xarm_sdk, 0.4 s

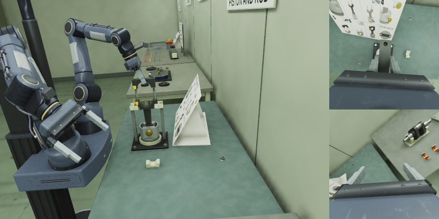R 253 -397 325, 73 -18 -66, -46 -84 -29, 110. L 361 155 341, 37 0 -93, 0 -100 0, 30. Base. Camera 472 -968 631, -2 93 -37, 100 -1 -8
right.set_servo_cartesian([253.3, -396.9, 324.6, -156.4, -44.3, -45.7])
right.set_gripper_position(850)
left.set_servo_cartesian([361.1, 155.2, 340.5, 179.7, -21.7, 0.2])
left.set_gripper_position(231)
base.move(0.0, 0.0, 0.0)

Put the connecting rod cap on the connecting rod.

right.set_servo_cartesian([253.0, -396.7, 324.7, -156.4, -44.3, -45.7])
left.set_servo_cartesian([361.1, 155.6, 315.1, 179.5, -21.9, 0.4])
left.set_gripper_position(0)
base.move(0.0, 0.1, 0.0)
